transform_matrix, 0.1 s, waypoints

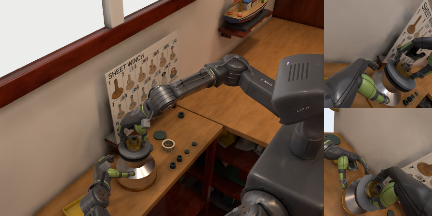R 539 27 175, 0 -2 -100, 96 29 -1, 47, tips 15 13 125, 24 75 125, 6 75 125, -10 40 65, -21 39 59. L 543 96 107, -12 -90 -43, -99 12 2, 88, tips 15 5 125, 24 -98 125, 7 -98 125, -10 -41 66, -21 -39 60. Base. Camera -53 669 979, 47 -64 -61, -81 -59 0
right matrix: -0.291 0.957 -0.001 0.539 0.957 0.291 -0.016 0.027 -0.015 -0.006 -1.000 0.175; gripper: 0.047; thumb: 0.015 0.013 0.125; index: 0.024 0.075 0.125; middle: 0.006 0.075 0.125; ring: -0.010 0.040 0.065; little: -0.021 0.039 0.059
left matrix: -0.030 -0.993 -0.118 0.543 -0.426 0.120 -0.897 0.096 0.904 0.023 -0.426 0.107; gripper: 0.088; thumb: 0.015 0.005 0.125; index: 0.024 -0.098 0.125; middle: 0.007 -0.098 0.125; ring: -0.010 -0.041 0.066; little: -0.021 -0.039 0.060
base: 0.000 0.000 0.000

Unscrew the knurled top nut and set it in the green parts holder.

right matrix: -0.468 0.884 0.001 0.539 0.883 0.468 -0.017 0.027 -0.015 -0.008 -1.000 0.176; gripper: 0.031; thumb: 0.017 0.047 0.116; index: 0.023 0.060 0.122; middle: 0.006 0.061 0.121; ring: -0.010 0.040 0.062; little: -0.021 0.039 0.056
left matrix: -0.031 -0.994 -0.108 0.542 -0.436 0.110 -0.893 0.096 0.900 0.020 -0.436 0.107; index: 0.024 -0.098 0.126; middle: 0.007 -0.099 0.125
base: -0.001 0.000 0.000
